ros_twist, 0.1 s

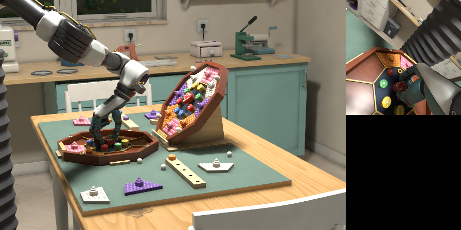R 180 -461 834, 0 1 -100, -66 75 0, 25, tips 15 27 124, 24 66 126, 6 68 125, -10 43 56, -22 42 51. Base. Camera -1384 -1283 1331, 91 35 -24, 35 -94 -2

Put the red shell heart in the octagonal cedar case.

twist: {linear: {x: 0.003, y: 0.002, z: 0.008}, angular: {x: 0.00, y: 0.00, z: 0.00}}
gripper: {position: 0.026}
thumb: {thumb_x: 0.000, thumb_y: -0.051, thumb_z: 0.010}
index: {index_x: -0.002, index_y: 0.036, index_z: 0.006}
middle: {middle_x: 0.000, middle_y: 0.030, middle_z: 0.005}
ring: {ring_x: 0.000, ring_y: 0.000, ring_z: 0.000}
little: {little_x: 0.000, little_y: 0.000, little_z: 0.000}
cmd_vel: {linear: {x: 0.000, y: 0.000}, angular: {z: 0.00}}
